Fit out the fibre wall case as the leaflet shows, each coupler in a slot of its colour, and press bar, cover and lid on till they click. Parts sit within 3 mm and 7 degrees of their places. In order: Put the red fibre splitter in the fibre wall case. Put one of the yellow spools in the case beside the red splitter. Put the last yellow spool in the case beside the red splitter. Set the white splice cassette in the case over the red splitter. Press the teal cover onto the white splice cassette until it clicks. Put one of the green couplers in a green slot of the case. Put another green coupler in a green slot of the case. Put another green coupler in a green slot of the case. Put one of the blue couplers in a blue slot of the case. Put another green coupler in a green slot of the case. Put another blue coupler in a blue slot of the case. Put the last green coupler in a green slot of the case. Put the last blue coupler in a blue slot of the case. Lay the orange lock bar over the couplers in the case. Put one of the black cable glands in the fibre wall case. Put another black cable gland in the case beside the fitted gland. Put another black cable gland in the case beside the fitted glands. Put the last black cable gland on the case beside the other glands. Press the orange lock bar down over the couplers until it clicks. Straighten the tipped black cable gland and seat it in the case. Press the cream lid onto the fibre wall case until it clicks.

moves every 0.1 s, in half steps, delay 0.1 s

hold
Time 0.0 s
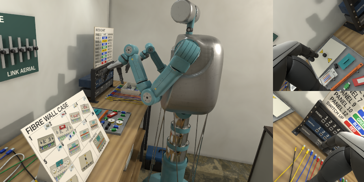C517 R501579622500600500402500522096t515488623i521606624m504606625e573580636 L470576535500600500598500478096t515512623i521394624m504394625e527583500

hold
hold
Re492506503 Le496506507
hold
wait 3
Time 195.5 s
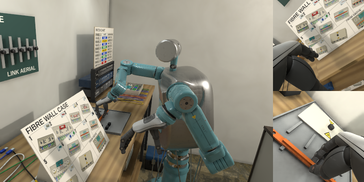C517 R455634532500600500402500517005t515536624i521555625m504556625e487566598 L512592386500600500600500498096t515512623i521394624m504394625e578599394

R500466500t501514495i499491497m500496498
R502444513e508464515
R508434536t501515495i499490496m500495498e516456538
R512440563e528462564
R517456588500500500500e540476588
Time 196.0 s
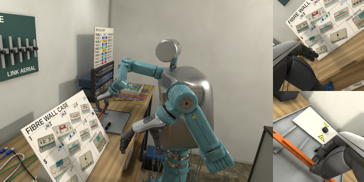C517 R455624535500600500402500517004t515537624i521555625m504556625e488559602 L512592386500600500600500498096t515512623i521394624m504394625e578599394

R520472601e550486598
R522484604e559492599
R523490607500500500500e569502597
R523494607e579506595
R523498607
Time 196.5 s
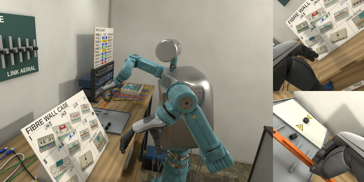C517 R460616561499600499402500517003t515537624i520555625m504556625e502556627 L512592386500600500600500497096t515512623i521394624m504394625e578599394

R521498606
R523502607
R523502607
R525500608502500501500
R526500606
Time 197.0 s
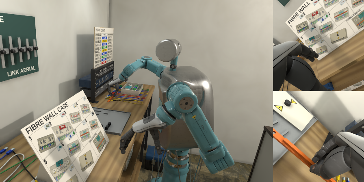C517 R467616592499600499401499517003t515537624i520555625m504556625e534563651 L512592386500600500600500497096t515512623i521394624m504394625e578599394

R529500605
R529500605
R531500604
R533500605e602536499
R534500603500500500500e593540494
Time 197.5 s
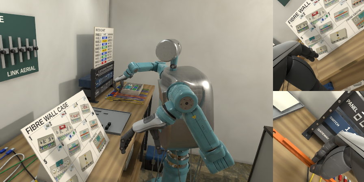C517 R475616619499600500401499517003t515537624i520555625m504556625e563572656 L512592386500600500600500497096t515512623i521394624m504394625e578599394

R535500602
R537500603
R541500603
R541500603e554524483
R542500601502500501500
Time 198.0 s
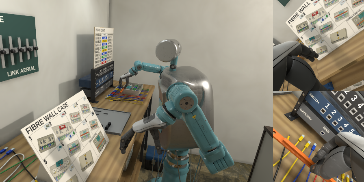C517 R484616646499600499401499517003t515537624i520555625m504556625e581580653 L512592386500600500600500497096t515512623i521394624m504394625e578599394

R540500600
R542500601500500500500
R542500601e518512491
R545502600e510514494
R543504599
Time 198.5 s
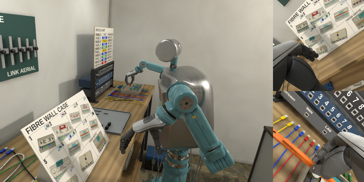C517 R495616673498600499401498517003t515537624i520555625m504556625e587583650 L512592386500600500600500497096t515512623i521394624m504394625e578599394

R541506598502500501500
R538512592
R534518581
R525524560
R516530538
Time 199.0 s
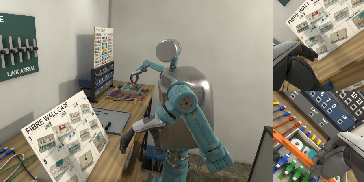C517 R505620696497600499401498517003t515537624i520555625m504556625e585582651 L512592386500600500600500497096t515512623i521394624m504394625e578599394

R508526520e493510501
hold
R502502501
hold
hold
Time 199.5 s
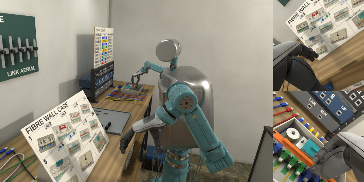C517 R507624700497600499401497517003t515537624i520555625m504556625e584583651 L512592386500600500600500497096t515512623i521394624m504394625e578599394

R502514496504502505500
R503526495507504508500
R504528497506504505500
R500524500
R500516500502500501500
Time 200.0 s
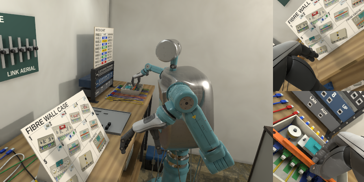C517 R507628700494600503402493519003t515537624i520555625m504556625e588586650 L512592386500600500600500498096t515512623i521394624m504394625e578599394

Rt503515495m500495497
hold
hold
R500512500
R500518500
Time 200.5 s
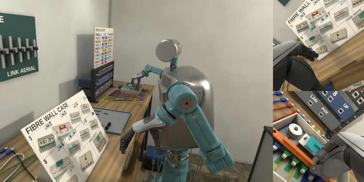C517 R507629700493600504402493519003t515537624i520555625m504556625e588586649 L512592386500600500600500497096t515512623i521394624m504394625e578599394

R502524501
R502528501
R502532501
R502534501
R502536501
R502534501
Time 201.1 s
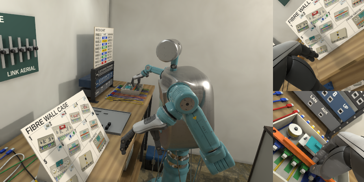C517 R507629700492600505402491519003t514537624i520554625m504556624e588586649 L512592386500600500600500497096t515512623i521394624m504394625e578599394

R502528501
R502520501
R502512501
R502506501
R500504500
R500500500
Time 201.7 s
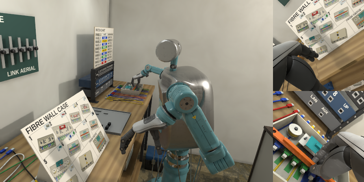C517 R507629700493600504402493519003t515537624i520554625m504556624e588586649 L512592386500600500600500498096t515512623i521394624m504394625e578599394

hold
hold
R500512500
R500522500t502515494i500489496m500496498
R502528501
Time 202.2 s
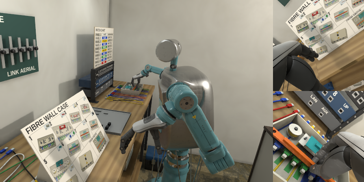C517 R507629700493600504402492519003t515537624i520555625m504556624e588586649 L512592386500600500600500497096t515512623i521394624m504394625e578599394

R502534501
R502538501
R502542501
hold
R504540500
R504532500e502512496
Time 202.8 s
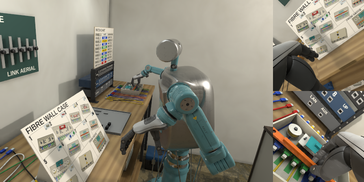C517 R507629700492600505402491519003t514536623i521553625m504555624e588586649 L512592386500600500600500497096t515512623i521394624m504394625e578599394

R504522500
R503514499
R503506499
R502502501
R502500501
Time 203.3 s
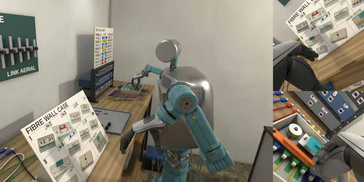C517 R507629700493600504402492519003t514537623i521554625m504556624e588586649 L512592386500600500600500498096t515512623i521394624m504394625e578599394

hold
hold
hold
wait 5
R500514500
R500526500
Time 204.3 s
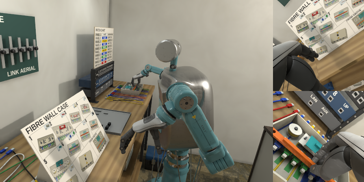C517 R507629700493600504402493519003t515537623i521554625m504556624e588586649 L512592386500600500600500497096t515512623i521394624m504394625e578599394

R502532501
R502538501
R502544501
R504548502
R504550502
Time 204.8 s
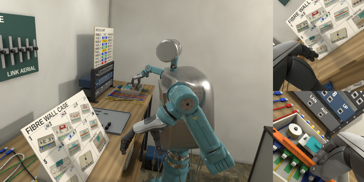C517 R507629700491599505402490519003t514536623i521553625m504555624e588586649 L512592386500600500600500497096t515512623i521394624m504394625e578599394

R504548502
R496508507498500499500
hold
R495510504
hold
R498504504502500501500
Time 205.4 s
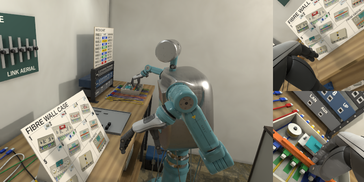C517 R506630700492600504402491519003t515536624i521554625m504555624e588586649 L512592386500600500600500498096t515512623i521394624m504394625e578599394

Rt501513496i499492497m500498499
R501504503501500498500t500505499i500497499m500499500
R502502501t500499500i500501500m500501500
R502502501499498497500i500501500m500501500
R502500501t500501500i500499500m500499500
R500482500t500499500i500499500m500500499
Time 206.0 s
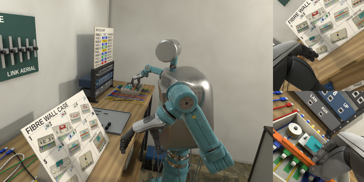C517 R507630700493600504402492519006t516535624i521556625m504556624e588586650 L512592386500600500600500498096t515512623i521394624m504394625e578599394

R499458497500496500500t500497500i500502500m500503500
R490442477500490500500t500490500i500513499m500511500
R477442449501484498500t500489500i500514499
R465462425501482498500t500494500i500509500m500507501
R458484408498480499500t500499500e500500500
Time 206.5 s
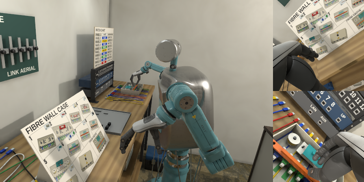C517 R505619695493600504401493512023t515527624i521565625m504565624e588583650 L512592386500600500600500498096t515512623i521394624m504394625e578599394

R456498403498478499500e497502501
R455500400498478499500m500501500e492502503
R453502399498478499500e486498506
R453502399498478499500e479490509
R455502400499478497500e474488511
